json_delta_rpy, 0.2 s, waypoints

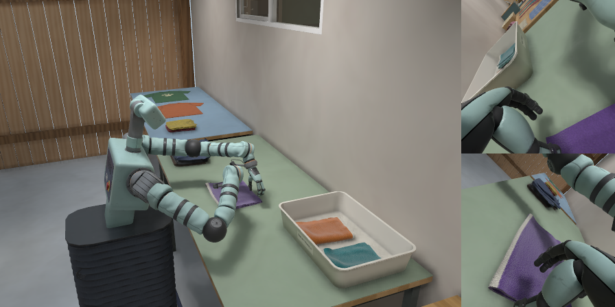R 476 -121 70, 2 8 -100, 27 96 8, 54, tips 13 6 105, 18 73 105, 4 73 105. L 611 -120 70, -2 6 -100, -27 96 6, 49, tips 13 -9 104, 18 -70 105, 3 -70 105. Base. Camera -70 -1581 939, 33 86 -38, 93 -37 -3

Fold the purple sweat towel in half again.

{"right": {"position": {"x": 0.0, "y": 0.0, "z": -20.0}, "rotation": {"roll": -0.1, "pitch": 0.1, "yaw": 0.3}, "thumb": {"thumb_x": 0.0, "thumb_y": -0.3, "thumb_z": 0.0}, "index": {"index_x": 0.0, "index_y": -0.3, "index_z": 0.0}, "middle": {"middle_x": 0.1, "middle_y": 0.2, "middle_z": -0.3}}, "left": {"position": {"x": -1.8, "y": -4.6, "z": -20.0}, "rotation": {"roll": -0.1, "pitch": -0.1, "yaw": -0.1}, "thumb": {"thumb_x": -0.6, "thumb_y": 0.4, "thumb_z": 0.2}, "index": {"index_x": 0.0, "index_y": -0.2, "index_z": 0.0}, "middle": {"middle_x": 0.0, "middle_y": 0.2, "middle_z": -0.1}}, "base": {"forward": 0.3, "left": 0.2, "turn_left": 0.0}}
